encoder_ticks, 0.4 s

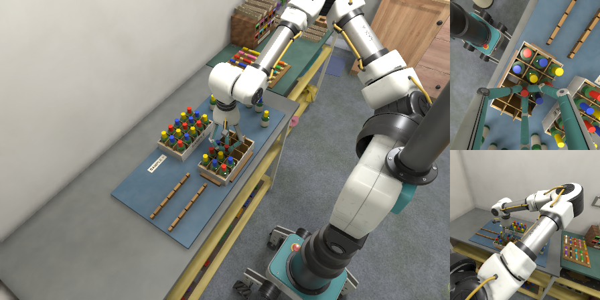R joints 126 24 -116 125 107 -65 86, 465 -7 912, 0 0 -100, 100 9 0, 13, tips 0 -14 199, 10 6 199, -11 6 199. Torso joints 286. Base. Camera 106 448 1666, 38 -47 -80, -78 -62 0
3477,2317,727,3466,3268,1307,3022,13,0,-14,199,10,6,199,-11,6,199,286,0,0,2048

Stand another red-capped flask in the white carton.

3484,2321,735,3465,3279,1299,3016,20,0,-18,199,13,7,199,-14,7,199,286,0,0,2048
